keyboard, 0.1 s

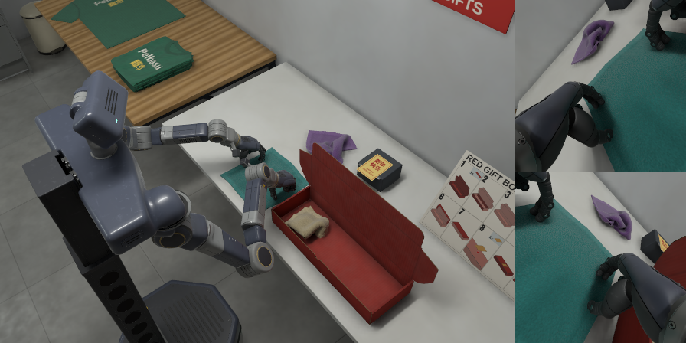R -10 1365 1122, 1 100 0, 72 -1 69, 50, tips 15 14 125, 24 79 125, 6 79 125, -10 40 66, -21 39 60. L -118 1365 1283, 1 100 0, -92 1 -40, 50, tips 15 -15 124, 24 -80 126, 7 -80 125, -10 -41 66, -22 -39 60. Base. Camera 1382, -5 74 67, 100 7 0

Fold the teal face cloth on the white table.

R> x5 thumb 0 6 0 index 0 -5 0 middle 0 -5 0 L> x6 thumb 0 -5 0 index 0 5 0 middle 0 4 0
